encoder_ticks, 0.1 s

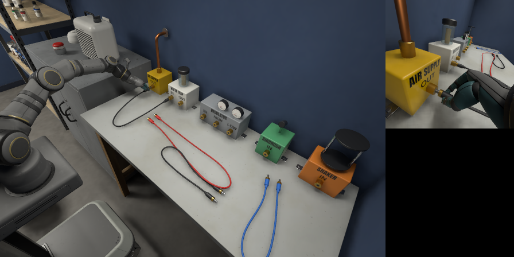R joints 142 -68 147 46 160 -60 -44, 681 129 44, 57 2 -82, 3 -100 0, 1, tips 11 31 104, 13 51 106, 5 37 53. Torso joints 465. Base. Camera 123 -667 651, 56 46 -69, 66 -75 3
3664,1274,3722,2574,3866,1367,1551,1,11,31,104,13,51,106,5,37,53,465,0,0,2048

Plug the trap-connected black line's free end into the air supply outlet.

3668,1268,3723,2563,3866,1368,1550,0,19,57,91,19,23,92,5,38,53,465,0,0,2048
